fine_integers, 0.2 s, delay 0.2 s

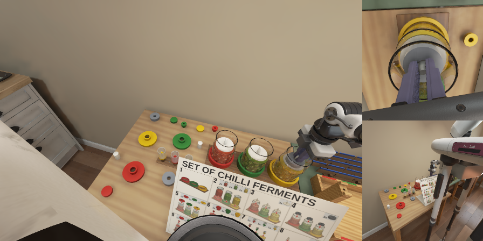R 725 -180 155, 1 0 -100, -91 -40 -1, 11. Base. Camera 239 41 672, 59 35 -73, 51 -86 0
72464,-17965,15494,-26285,17121,-153,1076,0,0,0

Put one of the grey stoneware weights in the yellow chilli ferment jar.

72455,-17960,15481,-26282,17122,-156,2576,-17,-7,-1
